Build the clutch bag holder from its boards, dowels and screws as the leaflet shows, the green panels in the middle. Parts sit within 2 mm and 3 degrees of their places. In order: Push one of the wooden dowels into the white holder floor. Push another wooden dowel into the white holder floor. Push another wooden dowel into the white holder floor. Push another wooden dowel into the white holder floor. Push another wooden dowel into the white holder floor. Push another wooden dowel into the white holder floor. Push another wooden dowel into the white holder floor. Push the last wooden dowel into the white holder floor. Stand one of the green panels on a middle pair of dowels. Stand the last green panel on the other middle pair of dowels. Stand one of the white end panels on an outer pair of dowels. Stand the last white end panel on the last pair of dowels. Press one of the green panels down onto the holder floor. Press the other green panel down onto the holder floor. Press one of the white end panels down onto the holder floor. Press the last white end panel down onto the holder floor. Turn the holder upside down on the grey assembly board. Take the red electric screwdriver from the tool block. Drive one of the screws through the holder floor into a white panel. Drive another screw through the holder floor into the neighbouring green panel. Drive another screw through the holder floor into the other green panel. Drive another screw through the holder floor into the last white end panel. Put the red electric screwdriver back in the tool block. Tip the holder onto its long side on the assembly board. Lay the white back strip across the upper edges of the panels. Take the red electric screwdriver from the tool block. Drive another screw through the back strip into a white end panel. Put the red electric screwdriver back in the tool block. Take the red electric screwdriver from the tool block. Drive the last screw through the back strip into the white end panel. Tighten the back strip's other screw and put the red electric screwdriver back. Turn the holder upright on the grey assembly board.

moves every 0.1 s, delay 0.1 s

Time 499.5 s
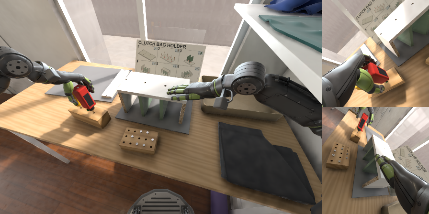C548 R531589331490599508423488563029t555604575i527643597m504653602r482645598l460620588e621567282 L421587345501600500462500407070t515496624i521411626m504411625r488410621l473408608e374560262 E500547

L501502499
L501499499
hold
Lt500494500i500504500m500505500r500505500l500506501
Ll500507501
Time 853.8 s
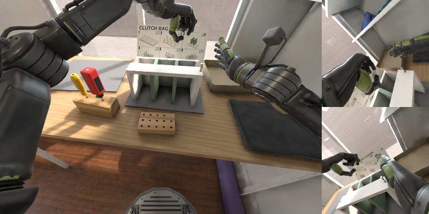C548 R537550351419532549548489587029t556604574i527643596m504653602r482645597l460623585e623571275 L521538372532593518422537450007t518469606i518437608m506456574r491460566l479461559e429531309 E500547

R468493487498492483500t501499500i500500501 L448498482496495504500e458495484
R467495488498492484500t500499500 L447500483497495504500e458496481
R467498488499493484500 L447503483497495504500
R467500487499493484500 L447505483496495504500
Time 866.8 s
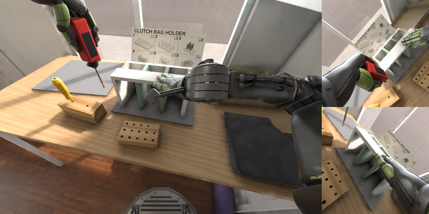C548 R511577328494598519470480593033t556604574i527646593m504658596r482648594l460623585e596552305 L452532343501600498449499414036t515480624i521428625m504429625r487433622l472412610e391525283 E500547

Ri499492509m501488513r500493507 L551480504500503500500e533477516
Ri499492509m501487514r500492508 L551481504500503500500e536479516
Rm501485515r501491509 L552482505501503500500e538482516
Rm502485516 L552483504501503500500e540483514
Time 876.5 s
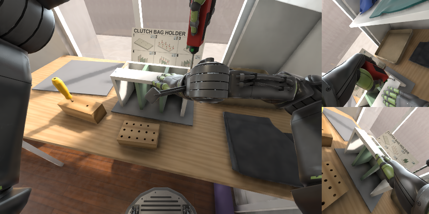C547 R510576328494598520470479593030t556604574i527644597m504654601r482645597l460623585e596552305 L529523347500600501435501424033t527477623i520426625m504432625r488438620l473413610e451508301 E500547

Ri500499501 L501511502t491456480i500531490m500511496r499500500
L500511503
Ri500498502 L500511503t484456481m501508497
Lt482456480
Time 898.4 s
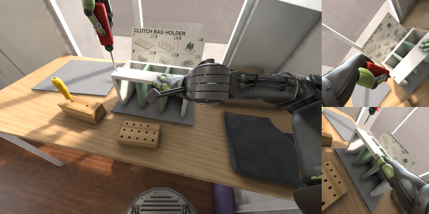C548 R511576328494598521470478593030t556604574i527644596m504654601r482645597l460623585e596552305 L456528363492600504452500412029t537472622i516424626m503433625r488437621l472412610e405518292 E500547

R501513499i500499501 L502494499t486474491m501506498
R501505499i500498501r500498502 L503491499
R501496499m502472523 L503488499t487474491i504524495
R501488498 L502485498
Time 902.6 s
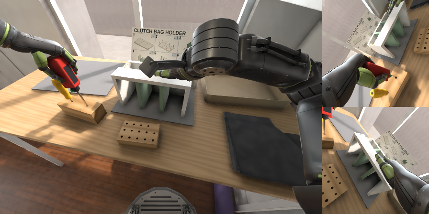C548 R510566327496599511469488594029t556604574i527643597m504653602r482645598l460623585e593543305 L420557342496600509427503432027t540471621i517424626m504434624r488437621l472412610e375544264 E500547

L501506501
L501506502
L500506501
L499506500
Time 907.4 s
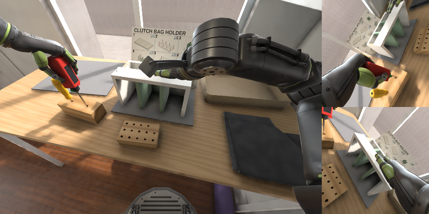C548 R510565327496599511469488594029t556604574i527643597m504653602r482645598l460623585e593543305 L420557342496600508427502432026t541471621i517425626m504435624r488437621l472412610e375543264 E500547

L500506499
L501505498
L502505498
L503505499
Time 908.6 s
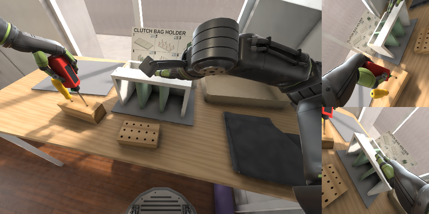C548 R510565327496599511469488594029t556604574i527643597m504653602r482645598l460623585e593543305 L420557342496600509427503432026t541471620i515425625m503435624r488437621l472412610e375543264 E500547

Lt491477494m501505498
hold
hold
hold
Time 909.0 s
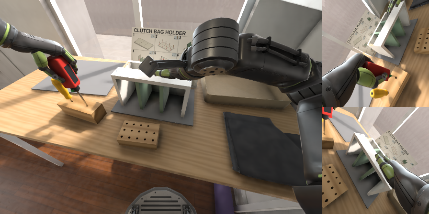C548 R510565327496599511469488594029t556604574i527643597m504653602r482645598l460623585e593543305 L420557342496599509427503432026t541471621i515425625m504435624r488437621l472412610e375543263 E500547

L501501499
L501496500
L501492501
L502488501
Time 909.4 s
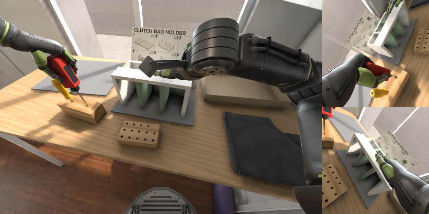C548 R510565327497599511469488594029t556604574i527643597m504653602r482645598l460623585e594543305 L420556342496600508427502432027t540472621i516425626m504435624r488437621l472412610e375542264 E500547

L502486501t492475492i503520496
L502487502
L501492501
hold
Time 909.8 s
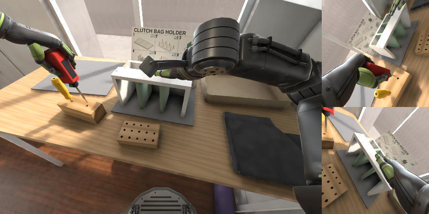C548 R510565327496599511469488594029t556604574i527643597m504653602r482645598l460623585e594543305 L420552343496600508427502432027t540471621i516424626m504434624r488437621l472412610e376541266 E500547

hold
hold
L503497499499500503500
L505497500498500504500
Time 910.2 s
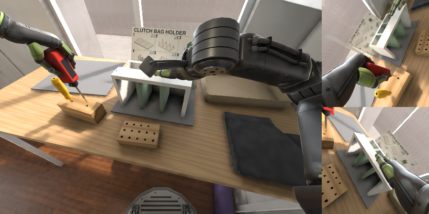C548 R510565327497599511469488594029t556604574i527643597m504653602r482645598l460623585e594543305 L420552343494600508427501432027t540472621i516424626m504434624r488437621l472412610e377541266 E500547

L504497500499500503500
hold
hold
L501498497493500502500
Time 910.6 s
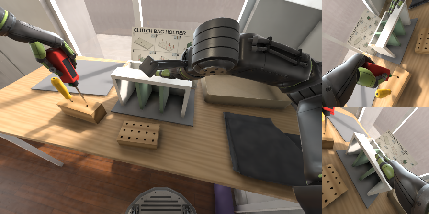C548 R510565327497599511469488594029t556604574i527643597m504653602r482645598l460623585e594543305 L421552343491599507427498432027t540471621i516424626m504434624r488437621l472412610e377540268 E500547

L502499496487500503500
L503502498490500502500
L502505500
L501507499
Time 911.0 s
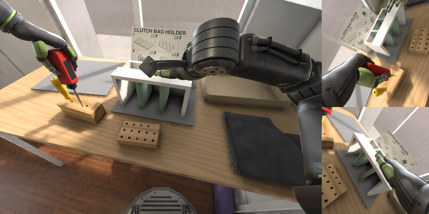C548 R510566327496599511469488594029t556604574i527643597m504653602r482645598l460623585e594543305 L421554342489599494427487433027t540471621i516424626m504434624r488437621l472412610e380538272 E500547

L501506498500500500500e498500496
L501503498
hold
hold
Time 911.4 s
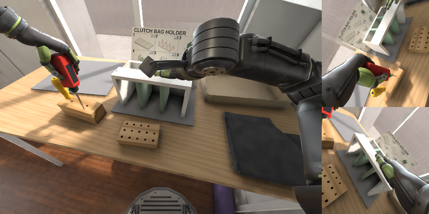C548 R510566327497599511469488594029t556604574i527643597m504653602r482645598l460623585e594543305 L421556342489599493427487433027t540471621i516424626m504434624r488437621l472412610e379538271 E500547

hold
hold
L502497500
hold
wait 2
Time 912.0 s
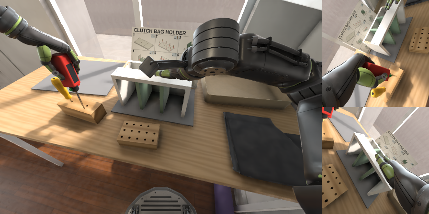C548 R510566327497599511469488594029t556604574i527643597m504653602r482645598l460623585e594543305 L421556343489599493427487433027t540471621i516424626m504434624r488437621l472412610e380538271 E500547

L501493498501501500500
L501489498502503500500
L501490497505507499500
L502494497507511499500
L501496497508512499500
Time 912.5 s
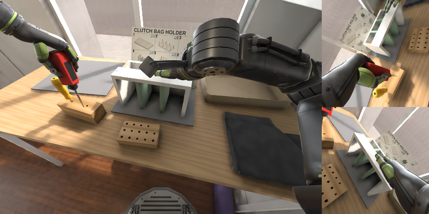C548 R510566327496599511469488594029t556604574i527643597m504653602r482645598l460623585e594543305 L421554342489599500422491438027t540471621i516424626m504434624r488437621l472412610e379539270 E500547

L501497496508512499500
L501499497506509499500
L502502498503506499500
hold
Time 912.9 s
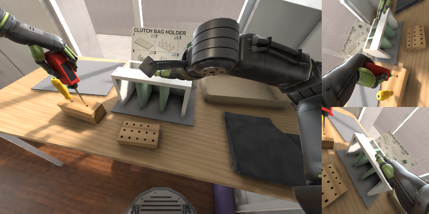C548 R510565327497599511469488594029t556604574i527643597m504653602r482645598l460623585e594543305 L421554342491599511413498450027t540471621i516424626m504434624r488437621l472412610e377541268 E500547

L501499499501500500500
hold
hold
L500501498
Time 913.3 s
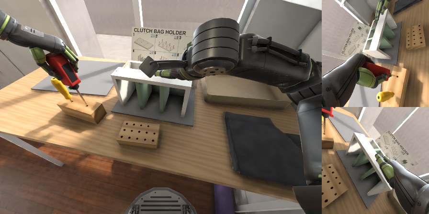C548 R510566327497599511469488594029t556604574i527643597m504653602r482645598l460623585e594543305 L421555342492599512413499451027t540471621i516424626m504434624r488437621l472412610e377541267 E500547

L499505498
L500508499
L501509499500501500500
L501510498
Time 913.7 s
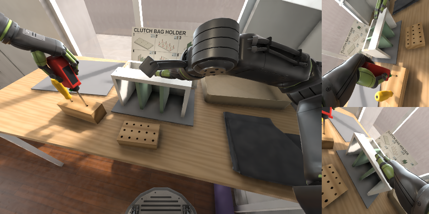C548 R510566327497599511469488594029t556604574i527643597m504653602r482645598l460623585e594543305 L421557342492599512413499451027t540471621i516424626m504434624r488437621l472412610e376542266 E500547

L501509498
L501505499
hold
hold
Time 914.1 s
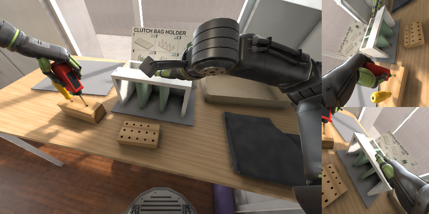C548 R510566327497599511469488594029t556604574i527643597m504653602r482645598l460623585e594543305 L421562342492599512412499452027t540471621i516424626m504434624r488437621l472412610e376544265 E500547

hold
L501503499
L501510499
L501514498
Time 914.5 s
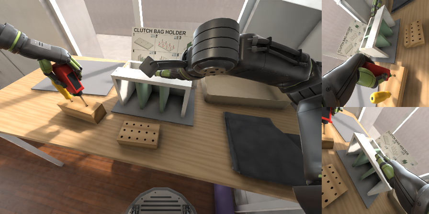C548 R510566327496599511469488594029t556604574i527643597m504653602r482645598l460623585e594543305 L421564342492599512412499452027t540471621i516424626m504434624r488437621l472412610e375545265 E500547

L501514498
L501513498
L501511499
L501505499
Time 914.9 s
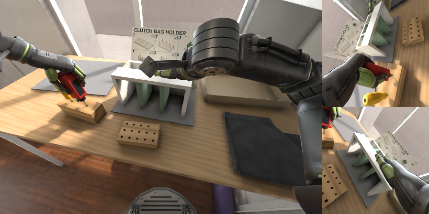C548 R510566327497599511469488594029t556604574i527643597m504653602r482645598l460623585e594543305 L421571342492599512412499452027t540471621i516424626m504434624r488437621l472412610e374547263 E500547

L501500499
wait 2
L501499499
L501501499t495481494i502516497m501504498
L501501499t498493498i501506499m500501499
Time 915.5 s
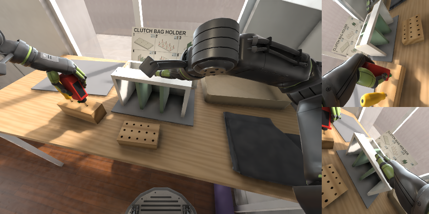C548 R510566327497599511469488594029t556604574i527643597m504653602r482645598l460623585e594543305 L421572342492599512412499452027t540471621i516424626m504434624r488437621l472412610e374548263 E500547

Lt500501500i500499500m500499500r500499500l500499500
Lt500503500i500497500m500497500r500496500l500497499
Lt500505500i499495500m500495500r500494500l500495498
Lt490519502i501484499m500485501r500481500l500487494
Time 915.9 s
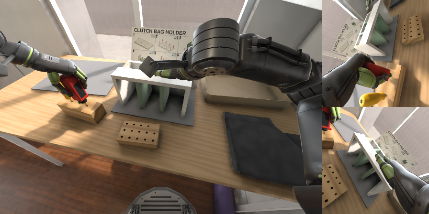C548 R510566327497599511469488594029t556604574i527643597m504653602r482645598l460623585e594543305 L421573342492599512412499452032t541474621i517422626m504432624r488435621l472411609e374548263 E500547

Lt486526503i502480499m500478501r500473500l500488494
Lt481520502i503490499m500481500
Lt486509501i503499500m500489500l499494497
Lt490502500l499497499
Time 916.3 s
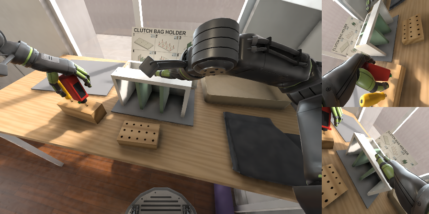C548 R510566327497599511469488594029t556604574i527643597m504653602r482645598l460623585e594543305 L421572342492599512412499452077t524499624i519405625m504409625r488408622l473401605e374548263 E500547

Lt494500500l499501500
Li501501500l500504502
Ll500505503
Lt499500500
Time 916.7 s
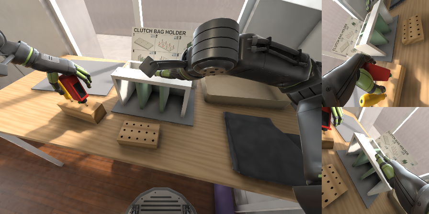C548 R510566327497599511469488594029t556604574i527643597m504653602r482645598l460623585e594543305 L421573342492599512412499452078t516500624i521407625m504407626r488406621l472402606e374548263 E500547

hold
L501497499
L501488499
L501478499e502491503
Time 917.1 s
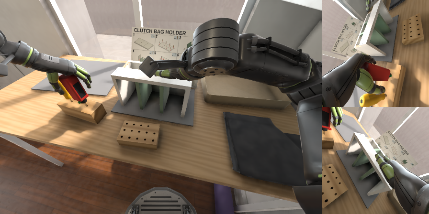C548 R510566327497599511469488594029t556604574i527643597m504653602r482645598l460623585e594543305 L421572342492599512412499452078t515500624i521407625m504407626r488406621l472407608e374547263 E500547

L501469499
L501464499
L502463499
L501463499
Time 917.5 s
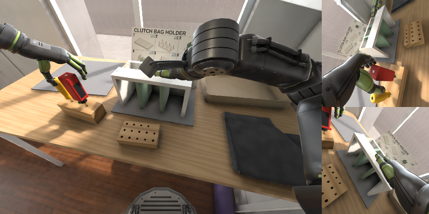C548 R510566327496599511469488594029t556604574i527643597m504653602r482645598l460623585e594543305 L421559342492599512412499452078t515500624i521407625m504407626r488406621l472407608e376542267 E500547

L501468499
L501476499
L501486499
hold
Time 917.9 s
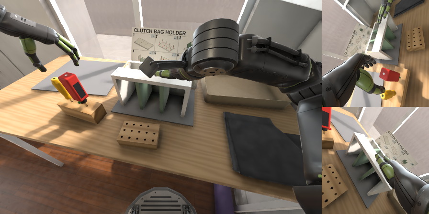C548 R510566327497599511469488594029t556604574i527643597m504653602r482645598l460623585e594543305 L421547342492599512412499452078t515500624i521407625m504407626r488406621l472407608e379539270 E500547

hold
hold
R501499500500500503500 L504499500498497498500t500501500i500499500m500499500r500499500l500497499
R500498501499500505500 L509499500496494496500
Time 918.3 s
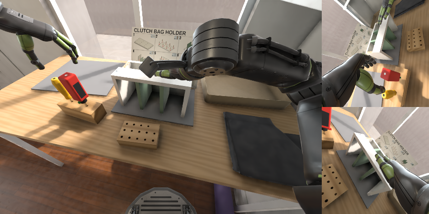C548 R510566327496599511469488594029t556604574i527643597m504653602r482645598l460623585e594543305 L421546342492599512413499451078t515500624i521407625m504407626r488406621l472407608e379538270 E500547

R499497504498501507500 L517500500494492493500l500498499
R496497506498501509500 L523500500493490492500e503497504
R495497507498501510500 L527501500492489491500e503496504
R495496507498501510500 L530501499491488490500
